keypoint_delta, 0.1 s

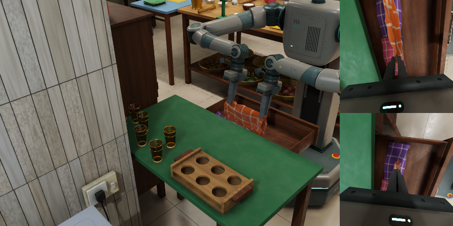R 255 872 1504, -16 98 -13, 75 21 63, 3. L 383 872 1353, -16 98 -13, 75 21 63, 9. Base. Camera 1648, -3 52 85, 100 7 0

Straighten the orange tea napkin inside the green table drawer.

R498520499510503507503500502 L499521498502499503509503509 B500500500
